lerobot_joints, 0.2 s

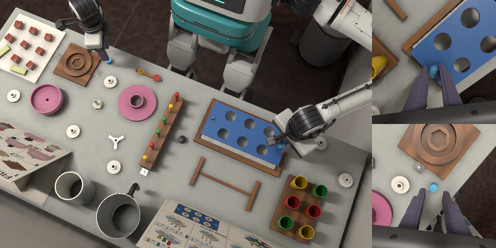R joints 100 80 -111 139 -97 81 -58, 290 -298 73, 0 0 -100, -89 -46 0, 34. L joints 82 80 -89 122 85 -85 10, 357 354 76, 0 0 -100, -54 -84 0, 21. Torso joints 370. Base. Camera 718 199 1185, -26 -12 -96, -40 92 -1
{"right_j1.pos": 100.0, "right_j2.pos": 80.0, "right_j3.pos": -111.3, "right_j4.pos": 139.2, "right_j5.pos": -97.4, "right_j6.pos": 81.2, "right_j7.pos": -57.8, "right_grip.pos": 26, "left_j1.pos": 81.6, "left_j2.pos": 79.6, "left_j3.pos": -88.9, "left_j4.pos": 122.2, "left_j5.pos": 85.0, "left_j6.pos": -84.9, "left_j7.pos": 10.2, "left_grip.pos": 16, "t1.pos": 369.5, "forward.pos": 0.0, "left.pos": 0.0, "turn_left.pos": 0.0}

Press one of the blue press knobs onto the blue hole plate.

{"right_j1.pos": 100.0, "right_j2.pos": 79.8, "right_j3.pos": -111.3, "right_j4.pos": 139.1, "right_j5.pos": -97.4, "right_j6.pos": 81.2, "right_j7.pos": -57.7, "right_grip.pos": 26, "left_j1.pos": 80.2, "left_j2.pos": 79.4, "left_j3.pos": -89.6, "left_j4.pos": 121.9, "left_j5.pos": 83.7, "left_j6.pos": -83.1, "left_j7.pos": 10.3, "left_grip.pos": 0, "t1.pos": 369.5, "forward.pos": 0.0, "left.pos": 0.1, "turn_left.pos": 0.0}
